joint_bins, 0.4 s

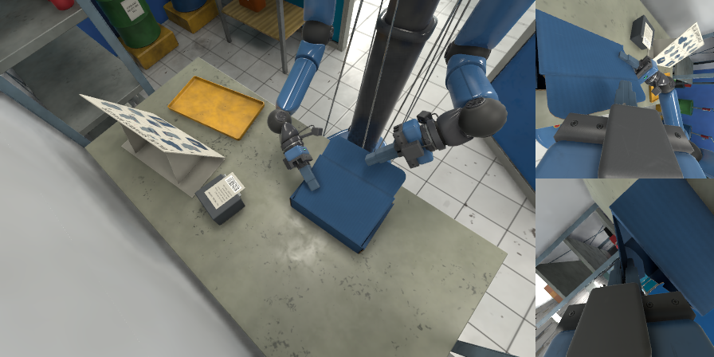R joints -9 -4 86 73 -52 32, 500 17 116, 46 83 -31, -53 -2 -85, 9. L joints 13 -17 131 47 -88 -6, 411 122 233, 47 -65 -60, -23 -74 63, 0. Torso joints 816. Base. Camera 779 145 820, -29 -33 -90, -56 82 -13

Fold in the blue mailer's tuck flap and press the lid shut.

128 128 128 128 128 128 0 123 125 132 124 133 125 0 128 128 128 128
